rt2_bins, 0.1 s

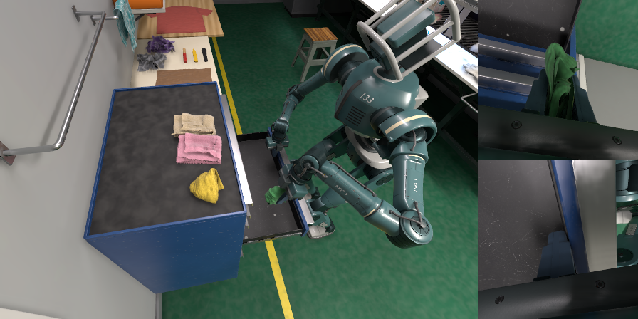R 329 -120 638, 0 -2 -100, -100 1 0, 0. L 467 271 897, 34 0 -94, -1 100 0, 23. Base. Camera 712 651 1639, -15 -60 -79, -98 19 4

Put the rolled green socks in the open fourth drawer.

0 126 128 128 128 128 128 254 128 128 128 128 128 128 205 128 128 128
